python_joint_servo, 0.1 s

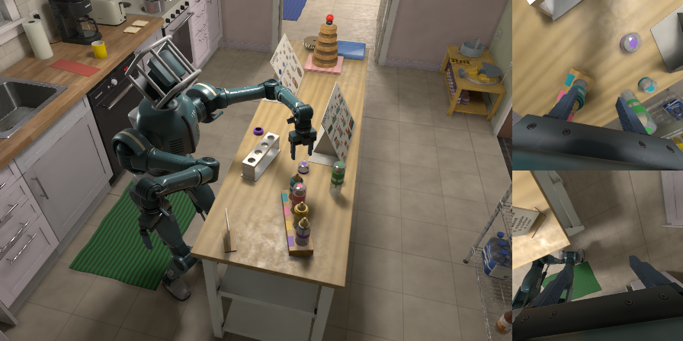R joints 86 -24 63 115 82 114 78, 350 -395 254, 0 -1 -100, 16 -99 1, 110. L joints 95 50 -84 87 -87 96 2, 522 285 213, 6 -4 -100, 57 82 0, 69. Torso joints 371. Base. Camera 1091 -897 1297, -42 61 -67, 83 56 0
right.servo_j([1.495, -0.411, 1.093, 2.012, 1.438, 1.997, 1.363])
right.gripper.move(0.110)
left.servo_j([1.663, 0.880, -1.473, 1.519, -1.526, 1.671, 0.034])
left.gripper.move(0.069)
torso.move(0.371)
base.move(0.000, 0.000, 0.000)

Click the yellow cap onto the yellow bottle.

left.servo_j([1.636, 1.039, -1.464, 1.612, -1.535, 1.645, 0.097])
